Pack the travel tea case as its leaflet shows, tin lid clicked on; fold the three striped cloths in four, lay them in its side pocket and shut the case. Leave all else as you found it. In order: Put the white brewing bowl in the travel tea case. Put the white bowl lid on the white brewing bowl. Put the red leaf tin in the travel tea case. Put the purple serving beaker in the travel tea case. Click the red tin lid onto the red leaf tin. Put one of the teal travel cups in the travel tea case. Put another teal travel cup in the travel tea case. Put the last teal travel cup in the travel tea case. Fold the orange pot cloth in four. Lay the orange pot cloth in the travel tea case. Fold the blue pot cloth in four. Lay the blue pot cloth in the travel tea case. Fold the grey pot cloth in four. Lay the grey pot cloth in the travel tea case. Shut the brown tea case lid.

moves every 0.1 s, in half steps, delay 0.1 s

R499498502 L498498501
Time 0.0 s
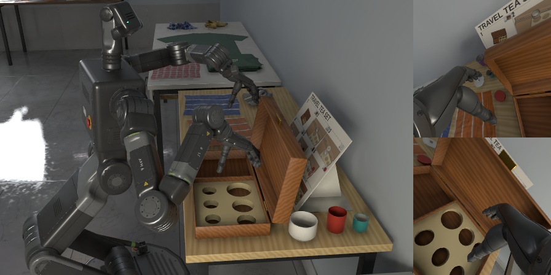C527 R520677544500600500592500540096t515488623i521606624m504606625r487607622l472604602e463675482 L532662637500600500409500460096t515512623i521394624m504394625r487393622l472396602e468628694

E509498
E532494
L499498502 E564487
E598480
E625475
E641472
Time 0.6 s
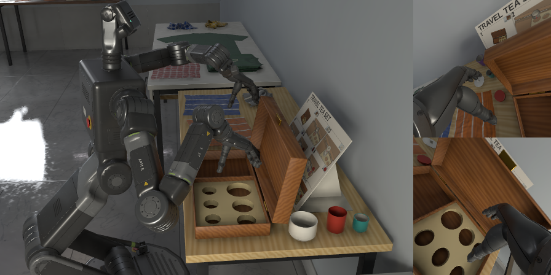C527 R520677544499600500592500540096t515488623i521606624m504606625r487607622l472604602e463675482 L533662637500600500409500460096t515512623i521394624m504394625r487393622l472396602e468628694

E642471
E630474
E605479
E569486
hold
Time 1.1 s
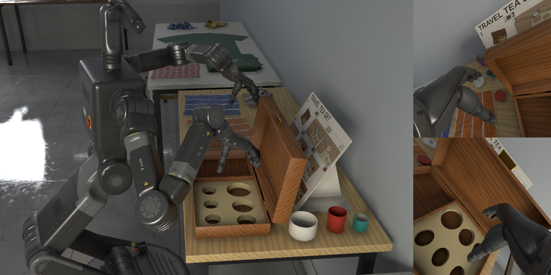C527 R520677544500600500592500540096t515488623i521606624m504606625r487607622l472604602e463675482 L533662638500600500409500460096t515512623i521394624m504394625r487393622l472396602e468628694

hold
hold
hold
hold
hold
L486500514500502500500
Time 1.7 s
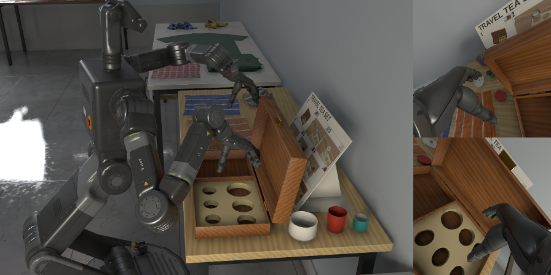C527 R520677544499600500592500540096t515488623i521606624m504606625r487607622l472604602e463675482 L533662637500600500409500460096t515512623i521394624m504394625r487393622l472396602e468628694

L470500529500504500500
L452500551500506500500
L439500564500508500500
L432502571500510500500
L432502568500510500500e432504571
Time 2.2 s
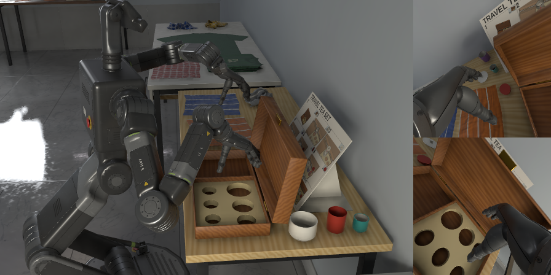C527 R520677544499600500592500540096t515488623i521606624m504606625r487607622l472604602e463675482 L521662649500600500406500465096t515512623i521394624m504394625r487393622l472396602e458631708

L434500567500510500500
L432500568499510501500
L432502568499510501500
L432502571500508500500
L434500570500508500500
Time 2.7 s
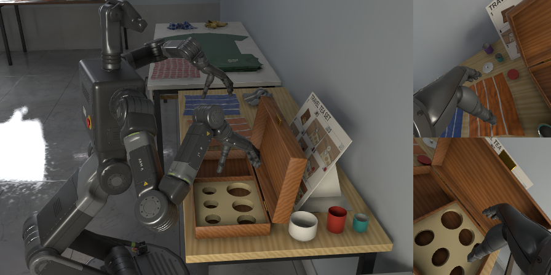C527 R520677544500600500592500540096t515488623i521606624m504606625r487607622l472604602e463675482 L504663666501600500404501473096t515512623i521394624m504394625r487393622l472396602e438633724

L431502570499510501500
L432502568500510503500
L434502570501510501500
L434502570500510500500e379500523
R500498500 L434502570500510500500e367494518
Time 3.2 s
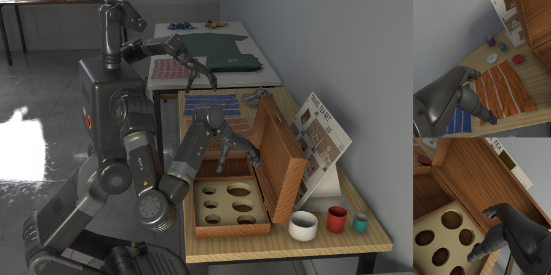C527 R520677544499600500592500540096t515488623i521606624m504606625r487607622l472604602e463675482 L488664683500600500402500481096t515512623i521394624m504394625r487393622l472396602e409635734

L434502570500508500500
L435500568500508500500
L434502570499508501500
L435502568500510500500
L441502562500510500500
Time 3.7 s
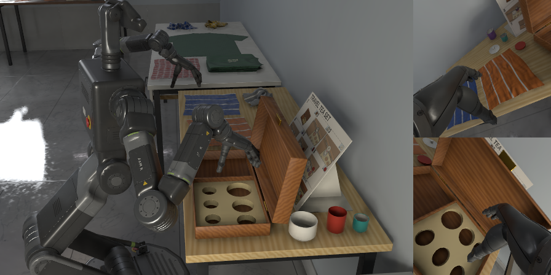C527 R520677544500600500592500540096t515488623i521606624m504606625r487607622l472604602e463675482 L471664700500600500401500489096t515512623i521394624m504394625r487393622l472396602e377633732

L449500554500508500500
L463500542
L475502529500504500500
L488500516
hold
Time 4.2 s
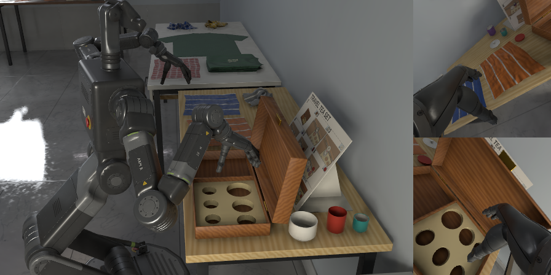C527 R520677544500600500592500540096t515488623i521606624m504606625r487607622l472604602e463675482 L462665710501600500400501494096t515512623i521394624m504394625r487393622l472396602e362631726

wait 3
L503500500
L504500501
hold
L504500501
hold
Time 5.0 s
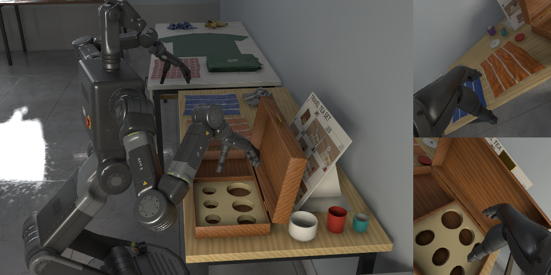C527 R520677544500600500592500540096t515488623i521606624m504606625r487607622l472604602e463675482 L462665710501600500400501494096t515512623i521394624m504394625r487393622l472396602e363631726

hold
hold
B501498496
B505492484
B510484466
L507500495500500503500 B515476449
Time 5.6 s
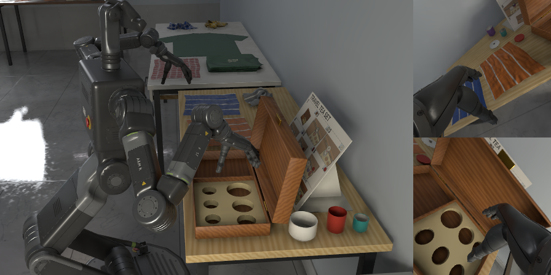C527 R519676540500600500593500537096t515488623i521606624m504606625r487607622l472604602e461675478 L466665708501600500400501497096t515512623i521394624m504394625r487393622l472396602e372631727

B518470437
L507498495 B520467432
B520467431
B518470437
B515475448
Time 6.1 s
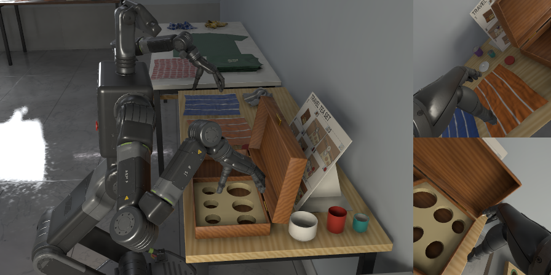C527 R519677505499600501599500515096t515488623i521606624m504606625r487607622l472604602e446675459 L506665680500600500402500520096t515512623i521394624m504394625r487393622l472396602e418632721

B510483463
B505492481
hold
hold
hold
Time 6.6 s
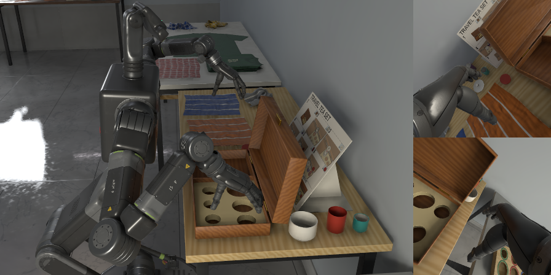C527 R515677492500600501600500506096t515488623i521606624m504606625r487607622l472604602e441675453 L518665667500600500404500529096t515512623i521394624m504394625r487393622l472396602e431631717

hold
hold
E496500
E477500
E446500
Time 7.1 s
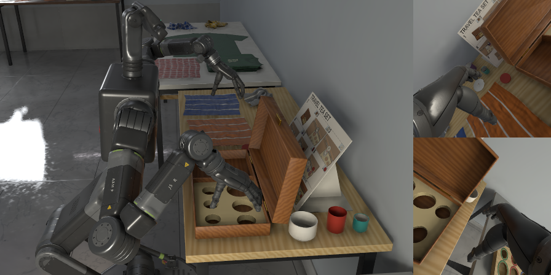C527 R515677492500600500600500506096t515488623i521606624m504606625r487607622l472604602e441675454 L518665667500600500404500528096t515512623i521394624m504394625r487393622l472396602e431632717

E412500
E386500
E376500
E386500
E414500
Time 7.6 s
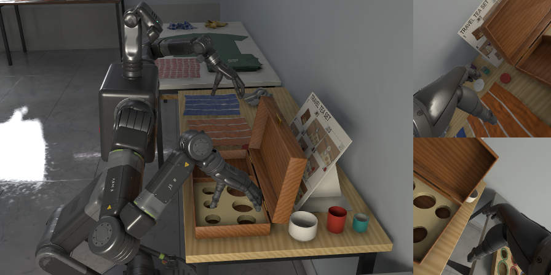C527 R515677492500600500600500506096t515488623i521606624m504606625r487607622l472604602e441675454 L518665668500600500404500528096t515512623i521394624m504394625r487393622l472396602e431632717

hold
hold
hold
hold
hold
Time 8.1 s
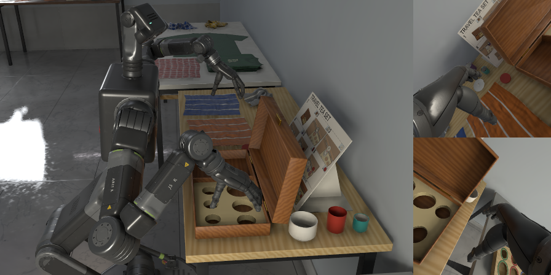C527 R515677492500600500600500506096t515488623i521606624m504606625r487607622l472604602e441675454 L518665668500600500404500528096t515512623i521394624m504394625r487393622l472396602e431632717

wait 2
R511500496500494500500
R523502492501486497500
R538504487501476497500
R547508484501470496500
R553508481501466496500
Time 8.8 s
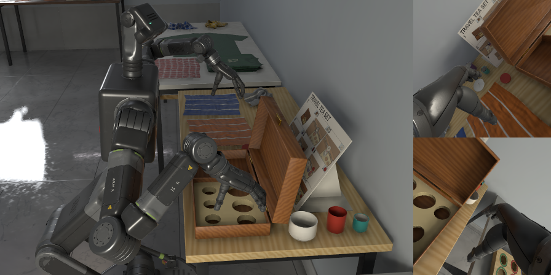C527 R520677490501600501598499518096t515488623i521606624m504606625r487607622l472604602e442674453 L518665668500600500404500528096t515512623i521394624m504394625r487393622l472396602e431632717

R554508480503466495500
R554506480503466495500
R553506481503466495500
R551506481501464496500
R551506483501464496500
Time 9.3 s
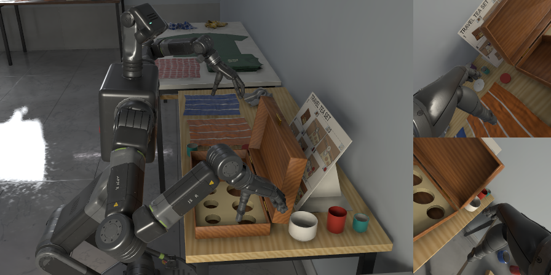C527 R533679486504600503589495546096t515488623i521606624m504606625r487607622l472604602e448669450 L518665668500600500404500528096t515512623i521394624m504394625r487393622l472396602e431632717

R552506485503466495500
R551508488503466495500
R552510491503466495500
R553510493503466497500
R551510496503466497500
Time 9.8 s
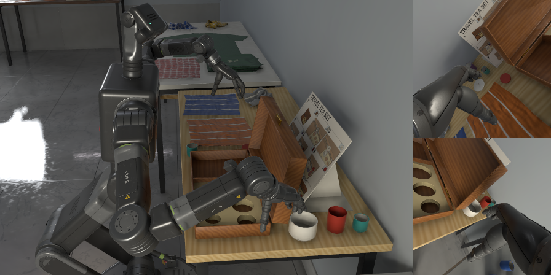C527 R546682483506600507571491570096t515488623i521606624m504606625r487607622l472604602e459662448 L518665667500600500404500528096t515512623i521394624m504394625r487393622l472396602e431632717

R552510500503466497500
R552512504503466497500
R551512506503466497500
R549512507503466497500
R551510506504466499500
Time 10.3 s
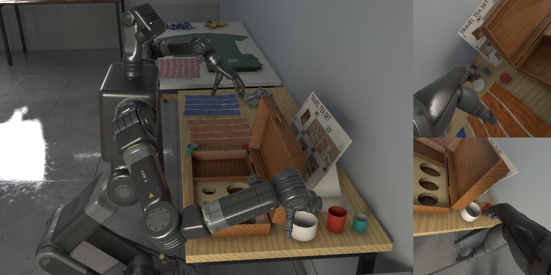C527 R559685483505599512547487588096t515488623i521606624m504606625r487607622l472604602e478665456 L518665667500600500404500528096t515512623i521394624m504394625r487393622l472396602e431632717

R551510506504466499500
R549510509503466497500
R544510506503470497500
R537508505501474497500
R528506503502480499500
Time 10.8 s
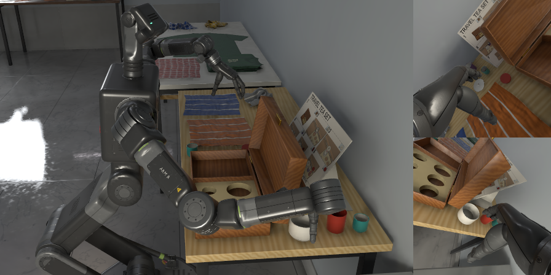C527 R571688485503599516520483597096t515488623i521606624m504606625r487607622l472604602e498662468 L518665668500600500404500528096t515512623i521394624m504394625r487393622l472396602e431632717

R520504504502486499500
R511502501500492500500
R502498499
R498498501499500498500
hold
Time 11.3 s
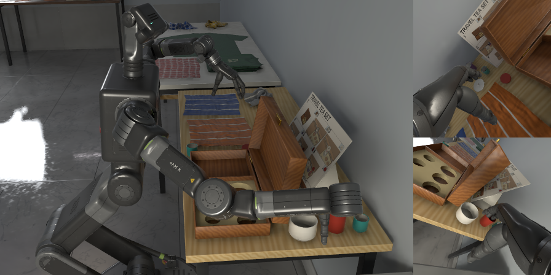C527 R574689486501599517511483598096t515488623i521606624m504606625r487607622l472604602e503659472 L518665668500600500404500528096t515512623i521394624m504394625r487393622l472396602e431632717

hold
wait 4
R498496501
hold
hold
hold
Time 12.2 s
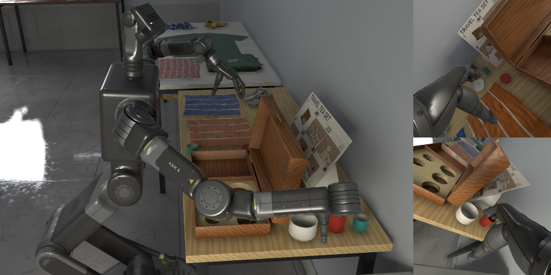C527 R574688486502598517511483598096t515488623i521606624m504606625r487607622l472604602e502659471 L518665668500600500404500528096t515512623i521394624m504394625r487393622l472396602e431632717

hold
Ri501500500r500492501l500499501
Ri502500500m501500500r500462496l502480507
Ri502500500m502500500r502437471l505448498
Rm502500500r502446450l507437471
Rr502473451l505458452
Rr501495472
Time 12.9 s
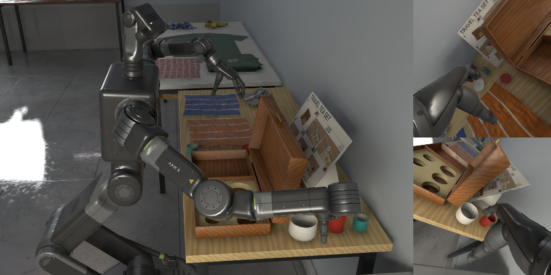C527 R574688486502598517511483598096t515488623i523606624m506606625r489540576l479538579e502659471 L518665668500600500404500528096t515512623i521394624m504394625r487393622l472396602e431632717

Rl500500482
Rl500501496
R497500505r500500499l501500498
R496502512499502503500
R495506525496504506500
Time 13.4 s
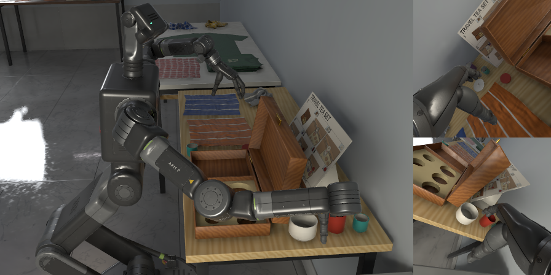C527 R574689487502599517511483598096t515488623i523606624m506606625r490540567l479539560e502660471 L518665668500600500404500528096t515512623i521394624m504394625r487393622l472396602e431632717

R495508535494506508500
R495512544494508508500
R495512544494508508500
R494512544492508509500l500501500
R495512544492508507500
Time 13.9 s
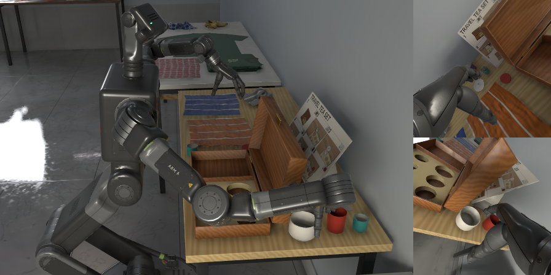C527 R573692496495599511518490598096t515488623i523606624m506606625r490540566l479539560e501665472 L518665668500600500404500528096t515512623i521394624m504394625r487393622l472396602e431632717

R494514544494508506500
R495512544494508508500
R495512544494508508500
R495512544494508508500
R494516540494506506500
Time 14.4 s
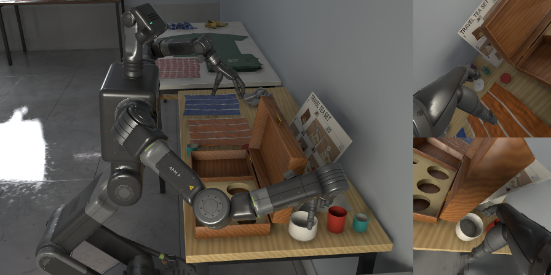C527 R571695507489599506526497597096t515488623i523606624m506606625r490540566l479539560e501669475 L518665668500600500404500528096t515512623i521394624m504394625r487393622l472396602e431632717

R492522534496504506500
R492530526497502503500
R490536516499502503500e489514497
R492538507
R492536501
